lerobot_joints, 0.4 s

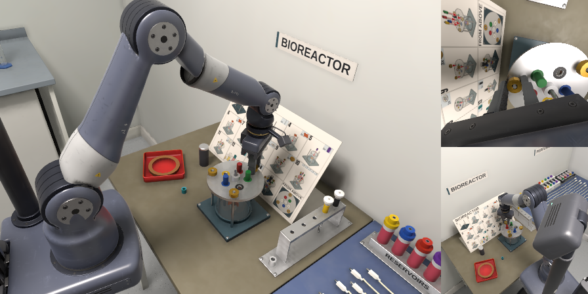R joints -6 41 82 0 58 59, 538 51 156, -1 0 -100, -80 -60 0, 26. Torso joints 577. Base. Camera 132 -557 772, 35 72 -60, 91 -42 2
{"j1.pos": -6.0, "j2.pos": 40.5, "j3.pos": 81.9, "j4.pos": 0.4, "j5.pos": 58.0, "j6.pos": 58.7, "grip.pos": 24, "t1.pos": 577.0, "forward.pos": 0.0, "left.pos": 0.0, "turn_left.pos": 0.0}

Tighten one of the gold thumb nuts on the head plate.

{"j1.pos": -6.1, "j2.pos": 40.8, "j3.pos": 81.6, "j4.pos": 0.2, "j5.pos": 58.2, "j6.pos": 94.4, "grip.pos": 0, "t1.pos": 577.0, "forward.pos": 0.0, "left.pos": 0.1, "turn_left.pos": 0.0}
